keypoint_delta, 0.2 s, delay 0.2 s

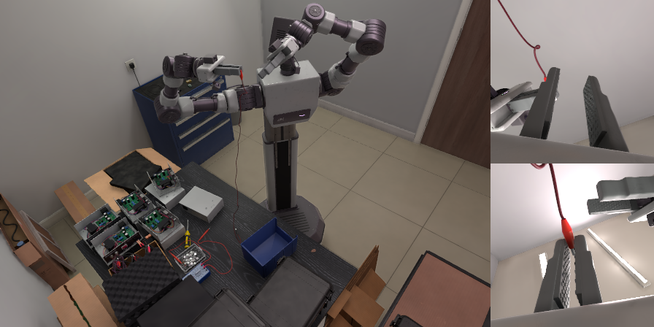R -53 473 935, 90 -8 -43, 43 2 90, 8. L 12 497 943, -61 23 -76, 49 -64 -59, 30. Camera 2102, -6 68 73, 100 9 0

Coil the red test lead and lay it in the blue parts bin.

R510446495503490510496488495 L478482520510483494485445497
